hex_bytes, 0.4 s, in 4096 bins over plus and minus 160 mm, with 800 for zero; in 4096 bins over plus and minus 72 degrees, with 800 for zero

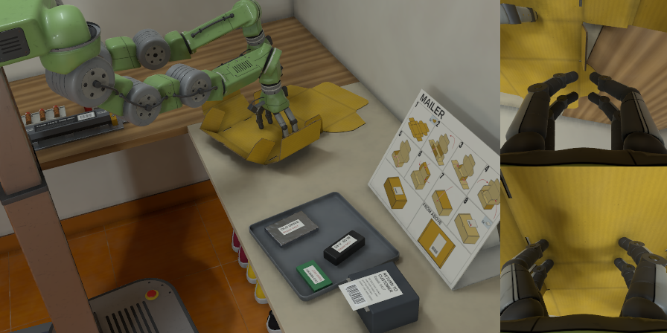R -26 1117 1705, 5 100 4, -62 0 79, 104, tips 18 -60 147, 18 60 146, -18 59 147, -18 -60 147. L -40 1027 1885, 20 97 15, -62 0 79, 16, tips 18 16 147, 18 -16 147, -18 -16 147, -18 16 146. Base. Camera 1134, -6 59 81, 99 10 0

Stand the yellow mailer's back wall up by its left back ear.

80080080080080080034080080080080080080080080080080080080083A7F89D380480C7FFF3C8007BF8068008557FE8008407FD8007C87FE800800800
